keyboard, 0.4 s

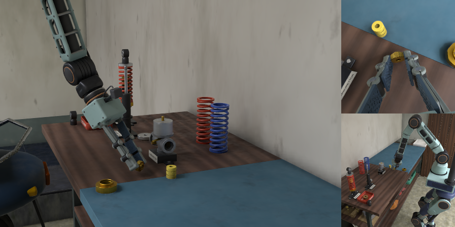R -90 400 1134, 54 79 -28, -46 0 -89, 25. Base. Camera 441, 0 24 97, 100 -1 0

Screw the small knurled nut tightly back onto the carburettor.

> a1 r7 i6 q2 j12 x24
